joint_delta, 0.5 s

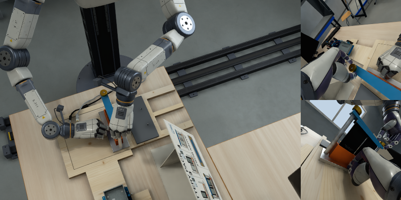R joints 28 38 -45 62 -41 60 71, 541 -171 38, 18 64 -75, 19 73 66, 0, tips 21 44 80, 17 48 124, 6 44 74, -10 40 66, -23 39 60. L joints 65 -1 -67 67 41 -66 28, 628 -140 192, 0 0 -100, -82 57 0, 18, tips 14 -24 125, 15 -69 126, 7 -43 74, -10 -42 64, -22 -41 58. Torso joints 733. Camera 1143 -249 1340, -45 20 -87, 37 93 2

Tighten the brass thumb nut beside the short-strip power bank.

R501493495482493502493500t500500500i503485493m500500500r500500500l500500500 L527496518508517466496483t502487497i501511498m500500497r500501499l501502500
